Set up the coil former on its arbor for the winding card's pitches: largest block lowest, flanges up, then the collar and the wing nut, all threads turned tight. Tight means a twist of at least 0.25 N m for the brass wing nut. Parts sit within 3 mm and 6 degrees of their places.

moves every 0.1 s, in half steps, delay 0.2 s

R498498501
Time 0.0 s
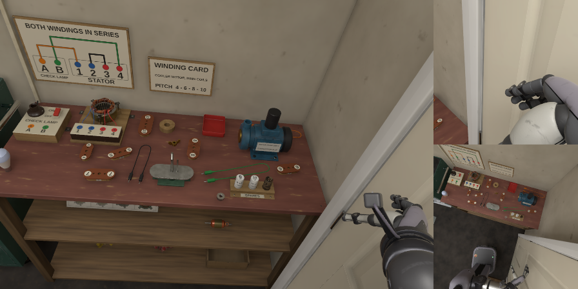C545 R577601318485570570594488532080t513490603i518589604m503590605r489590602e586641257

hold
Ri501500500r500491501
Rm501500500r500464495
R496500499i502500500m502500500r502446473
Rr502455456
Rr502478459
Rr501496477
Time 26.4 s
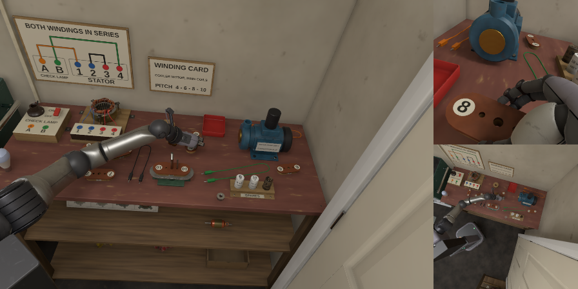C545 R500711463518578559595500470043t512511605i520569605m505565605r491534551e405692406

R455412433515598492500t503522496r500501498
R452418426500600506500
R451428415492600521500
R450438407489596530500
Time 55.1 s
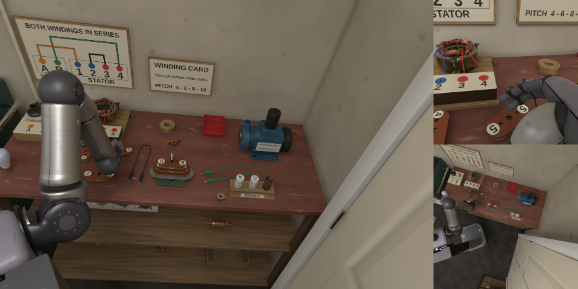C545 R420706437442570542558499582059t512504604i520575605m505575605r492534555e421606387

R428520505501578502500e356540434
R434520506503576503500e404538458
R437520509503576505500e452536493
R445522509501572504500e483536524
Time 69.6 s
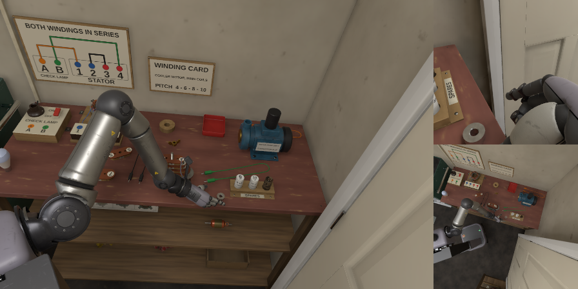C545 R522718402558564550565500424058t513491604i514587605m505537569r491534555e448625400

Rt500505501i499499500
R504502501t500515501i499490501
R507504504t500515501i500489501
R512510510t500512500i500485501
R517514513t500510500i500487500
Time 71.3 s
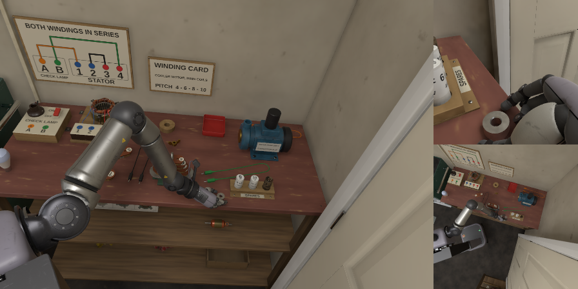C545 R529727408558564550565500424028t513511605i513568605m505537562r491534555e455635402

Rt499499500
hold
R498500499500502500500t499507500i500493500
Rt500512500i500488500
Ri500488500
Rt499511500i500489500
Rt499503499i500495499
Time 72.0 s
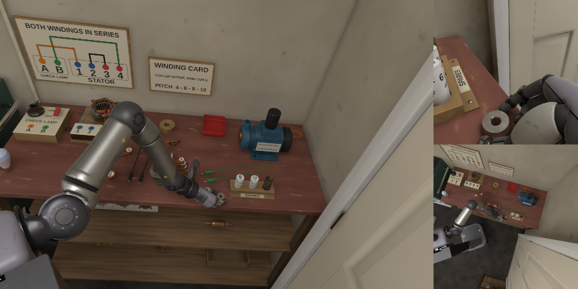C545 R529728408558564550565500424018t514518605i513561606m505537563r491534555e455635402

Rt500508498i501490497m500500497r500500498
Rt501513496i502485495
Rr500500497
R498492499t500515496i501485496m500500497
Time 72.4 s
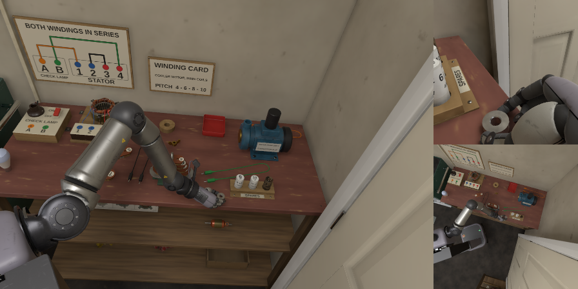C545 R529728408558564549565500424014t514521605i513558606m505537561r491534555e455635402

R496474501t500513497i501487497r500500498
R486448504t500509498i501491498m500500497r500500498
R465422513t500506499i501493499m500500497r500500498
R440404522i501493498r500500498
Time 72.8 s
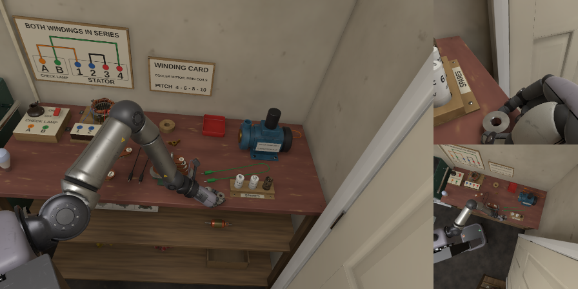C545 R529726408558565550565500424013t513521605i512557605m505537558r491534552e454634402

R414396534501502498500t501507498i501492498m500500498r500501498
R396394543t501509498i501490498m500501498
R387394547500502500500t501511497i501489497r500501498
R383394548t501512497i501488497m500501498
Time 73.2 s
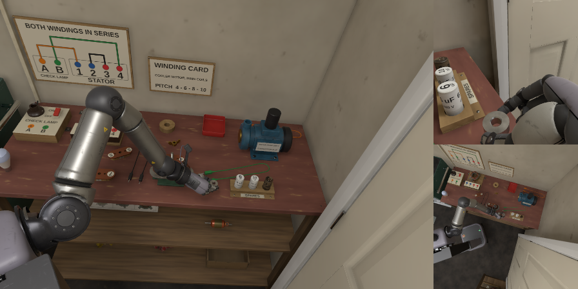C545 R519711412559564549564500424014t513521605i513557605m505537555r491534549e442623400

R381398547t502514496i502487496r500501498
R381408547t502515496i503485496
R383430546500502500500
R397460541i502485496
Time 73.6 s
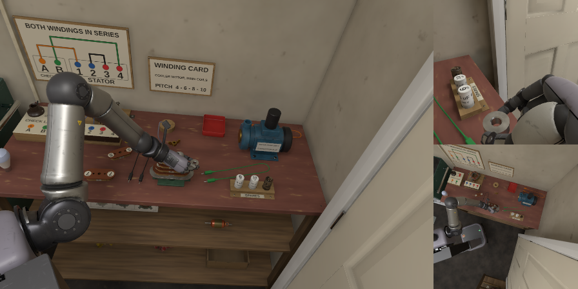C545 R500694420559564549564500423013t513521604i512557605m505538553r491536547e427609391

R422496532
R451516519
R476518510
Rt501510498i502489497
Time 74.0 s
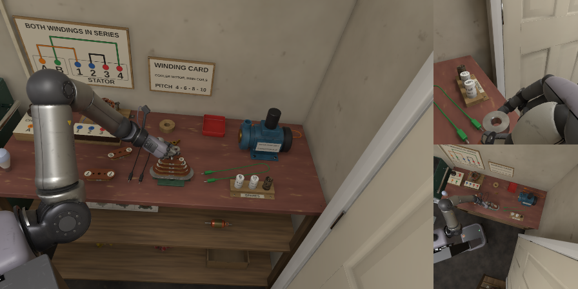C545 R484688427559564549563500423013t513521604i512557606m505538553r491536547e421603384

Rt500506499i501493499
R499500498m500499501r500500501
Ri501493498
Rt501507499
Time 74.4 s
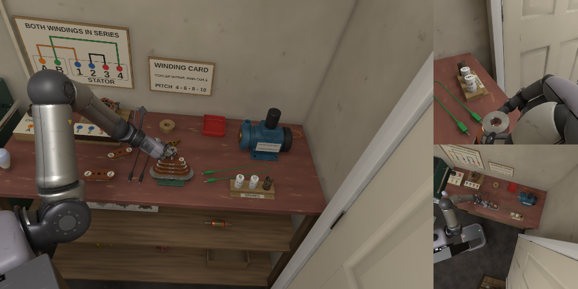C545 R482690428559564549563500423014t513521604i513557606m505538553r491536547e420605385

R498502499
R496504499499498498500
R496508499
R496512499
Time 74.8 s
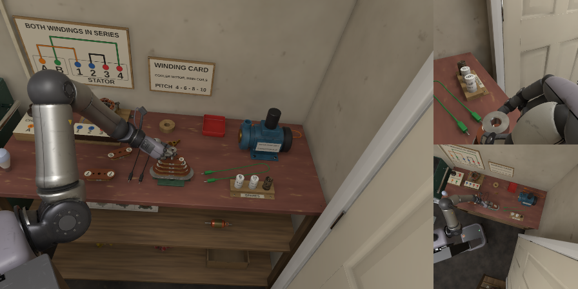C545 R482691428559564549563500423014t513520605i513557605m505537554r491536548e420605385

R498514499
R498514499
R499512498
R499512498
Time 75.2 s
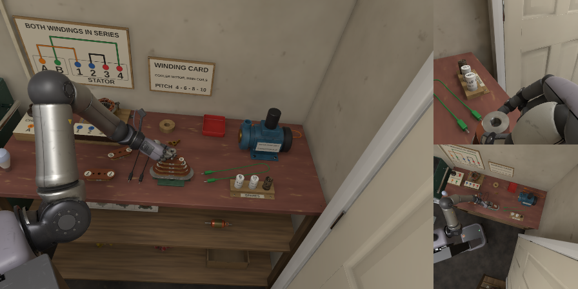C545 R482693428559564549564499423014t513520605i513557605m505537554r491536548e419606387

R499512498
R498514499
R498514499
R501514498
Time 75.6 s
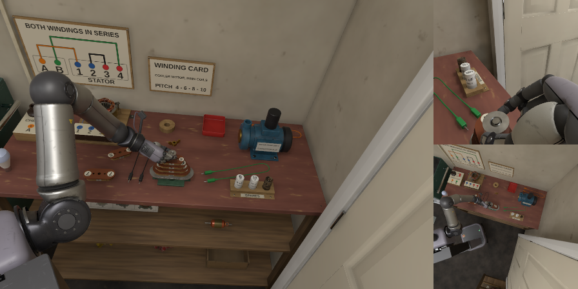C545 R482695428559564549564499423014t513520605i513557605m505537554r491536548e419608389

R501512498
R499512498
R498510499
R499510498
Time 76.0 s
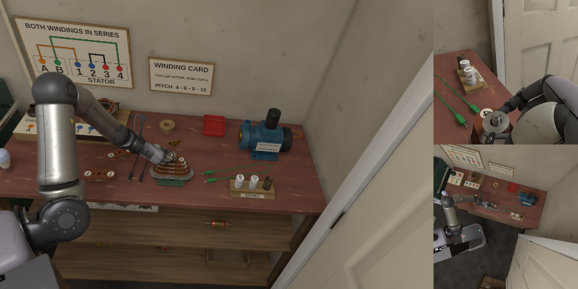C545 R482698428559564549564499423014t513521605i513557605m505537554r491536548e419610390

R499508498
hold
hold
hold
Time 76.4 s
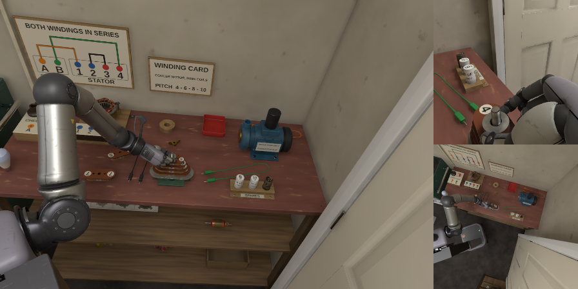C545 R482699428559564549564499423014t513520605i513557605m505537554r491536548e418611392

R500502500t500505499i500496499m500500501
Rt500501500i500499500m500500501
Rt500499500i500501500m500500499
Rt500497500i500503500m500500499
Rt500496500i500504500
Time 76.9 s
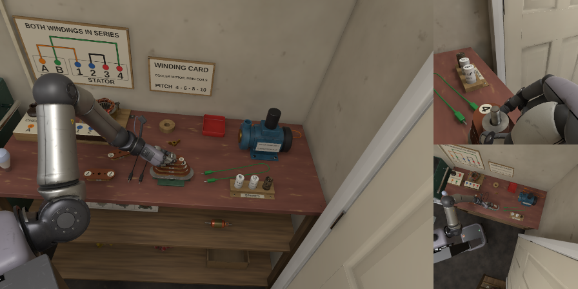C545 R482700428559564549564499423014t514520605i513557605m505537554r491536548e418611392

Rt499493500i500507500m500500502r500499501
Rt498492499i499510500m500500505r500499504
R499500498t498495499i499511500m500499506r500499504
Rt499498500i499510500m500499506r500499505
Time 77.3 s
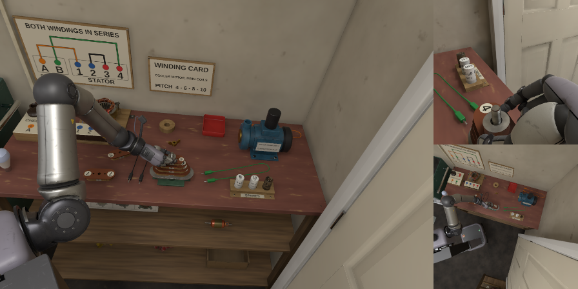C545 R482700428559564549564499423019t514516605i513560605m505537554r491536548e418611392

Ri499510500m500500504r500499504
Rm500500503
Ri499500500r500500502
R493494496500498500500i500495501m500500501
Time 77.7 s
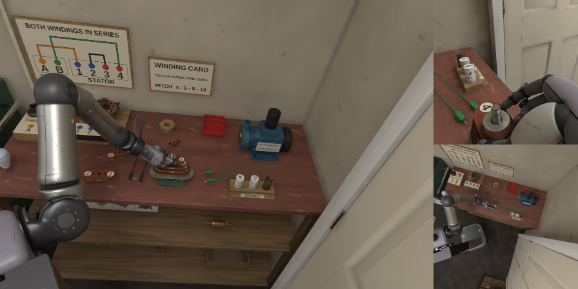C545 R482700428559564549564499423029t513511605i512571605m505536561r491534554e418611392

R480482488500492500500
R460472487498478499500
R437468497497458503500
R421476513492436506500
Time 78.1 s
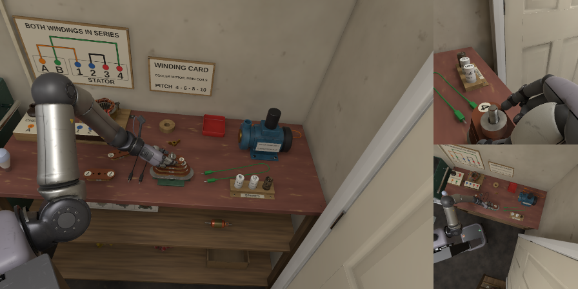C545 R481699427558564550566499425028t513512605i512568606m505536562r491534555e418610391

R421488538487416509500
R430502557481404509500
R442510571474400509500e521482485
R459516578469398508500
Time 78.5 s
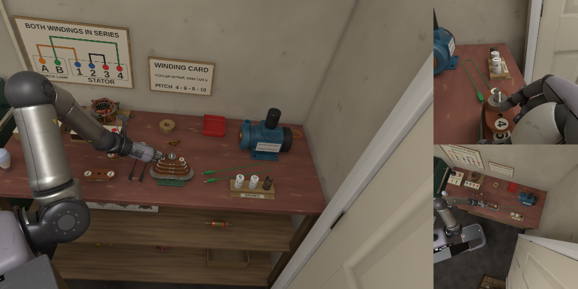C545 R468695431535568564588498453027t513512605i512567606m505536562r491534555e410605382

R476516585463396504500
R493516590461396497500
R507518591459396490500
R521520589461398485500
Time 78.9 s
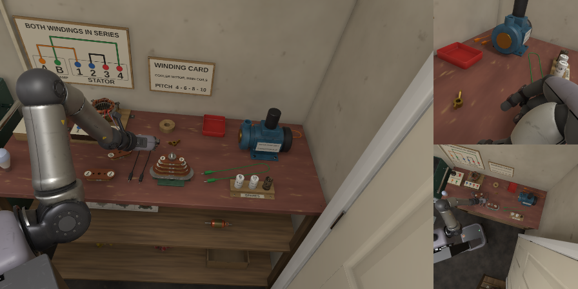C545 R461698442500579562600499502027t513512605i512567606m505536562r491534555e417602381

R534522585461400476500
R549528578463402469500
R559534571467402462500
R567538563470408458500
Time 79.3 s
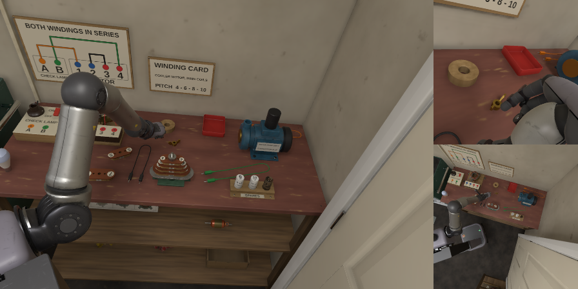C545 R462702456477591534583500556027t513512605i512567606m505536562r491534555e438604384

R570542555477416458500
R567542544484430462500
R553542532491450473500
R540534520495468482500
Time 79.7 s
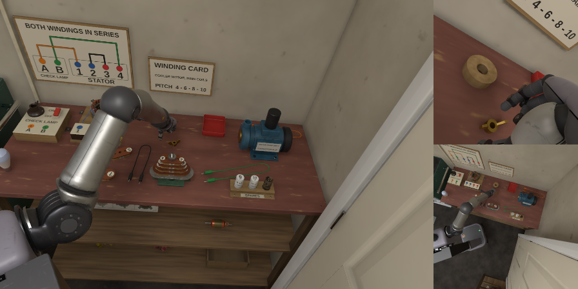C545 R473709468489599504537500593027t513512605i512567606m505536562r491534555e455614389

R523520508
R510508503
R500502500501498498500
hold
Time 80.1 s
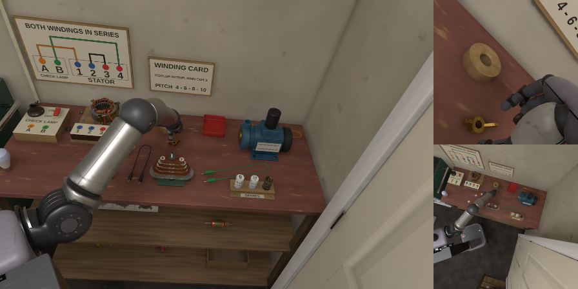C545 R480715471499600500520500598027t513512605i512567606m505536562r491534555e464624391

hold
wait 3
R496496499
hold
hold
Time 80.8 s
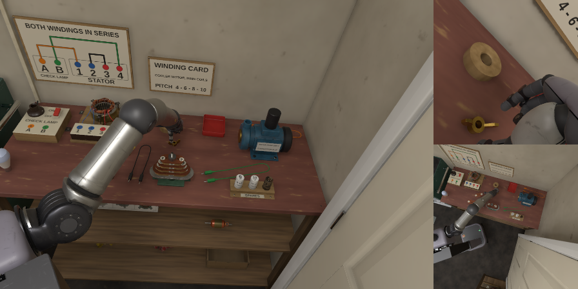C545 R480715471500600500519500598027t513512605i512567606m505536562r491534555e464624392

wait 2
R501502504i500498500
R502508509t500505499i501494499m500500499r500500499
R503522511t499502500i500497500m500501500r500499500
R502532509500502500500t500504499i501495499
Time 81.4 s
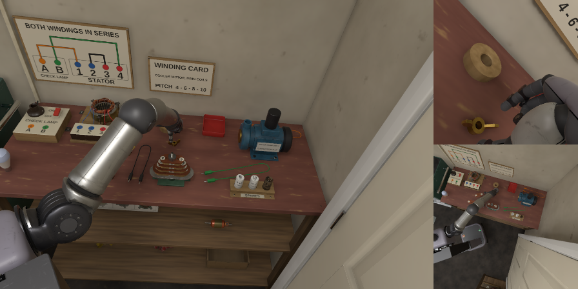C545 R480715471500600500519500598027t513512605i512567606m505536562r491534555e464624392

R503540505t500501500i500501500m500500501r500500501
R501542502
R500540500
R500534500
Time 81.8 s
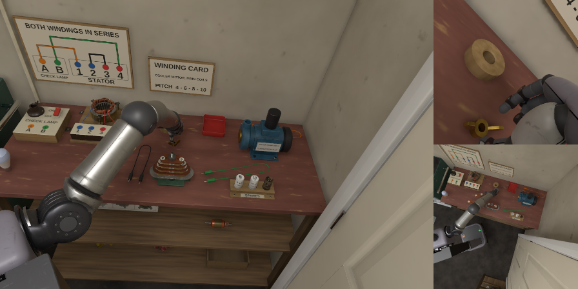C545 R481720473500600500520500598021t513515604i513562605m505537562r491533555e464628394

R499526498
R499516498
hold
hold
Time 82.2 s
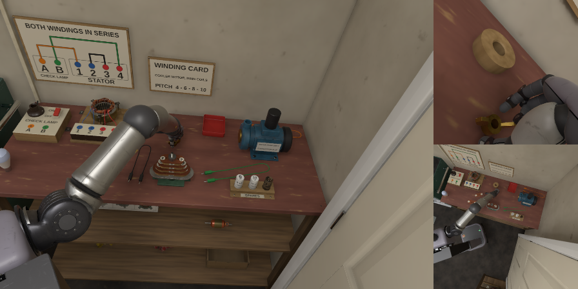C545 R481726473500600500520500598022t513515604i513564605m505537563r491534556e465633396

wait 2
Rt500505500i500495500
R498498499
R498498499501502498500i500495500
Rt500504500i500495500
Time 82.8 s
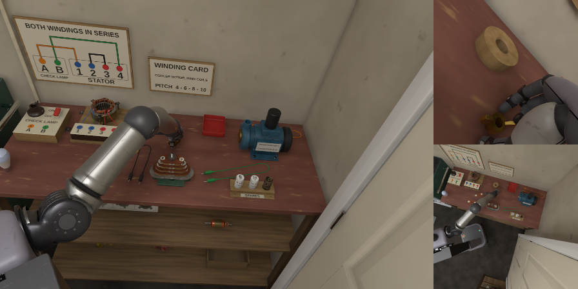C545 R481727473500600500520500598021t513516604i513563605m505537563r491534556e465633396

Rt500504500i500495500
R498498499500500500500i500495500
Rt500504500i500495500
Rt500504500i500495500
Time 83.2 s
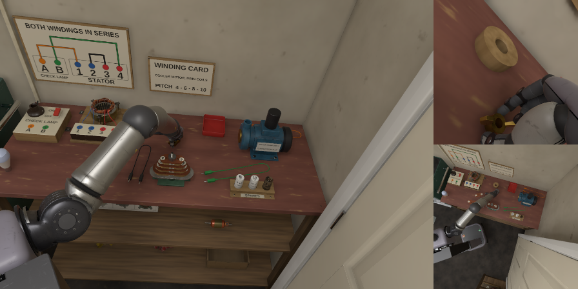C545 R481727473501600500521500598013t513521604i513557605m505536563r491534556e464633397

Rt500499500
R499496498t500505499i501493498m500500499r500500499
R499480496500502500500t501512496i502487495m500500497r500500497
R501458490500506500500t502518494i503484494
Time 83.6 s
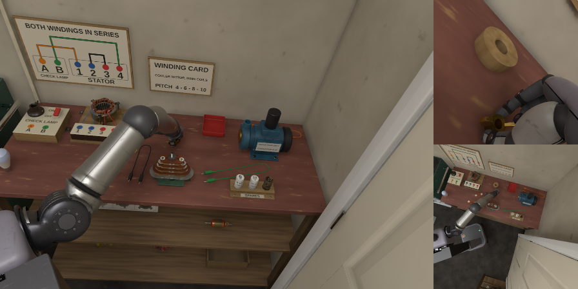C545 R481727473500600500521500598010t513523605i513554606m505536563r491534556e464633397

R499432475500518500500m500500497
R499414452500530500500t501518494m500500497r500500498
R500406425500544500500r500500498
R504406404500556500500i501484494m500500497r500500498
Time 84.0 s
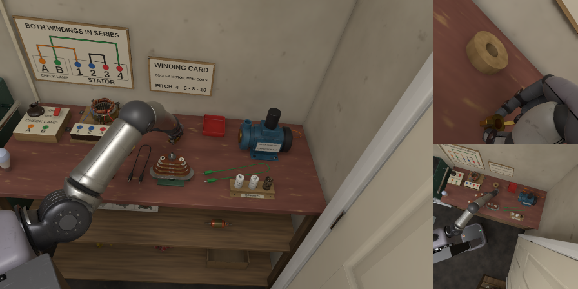C545 R481720471500600500526500597007t513524604i514552605m505537559r491534553e462628395

R506408390500564500500
R506408383501570498500t504516495m500500497r500500498
R504408383501570498500
R504410383500568500500
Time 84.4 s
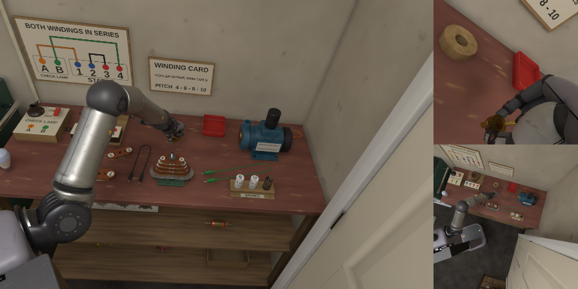C545 R482707459500600500549500587007t512525604i513552605m505537556r491534551e447611390

R503420388498558499500t502517495m500501498r500501498
R502432399498548499500
R502462420498534499500
R501490444498522499500
